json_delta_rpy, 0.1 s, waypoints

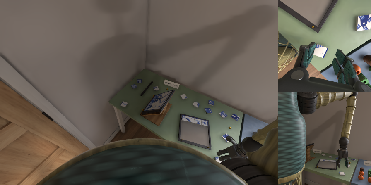R 207 -568 77, 1 -2 -100, -12 -99 2, 63. Camera 125 -11 883, 63 -8 -77, -12 -99 0

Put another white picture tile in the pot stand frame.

{"arm": {"position": {"x": -16.7, "y": -4.0, "z": -22.0}, "rotation": {"roll": 0.4, "pitch": 0.5, "yaw": -4.8}}}
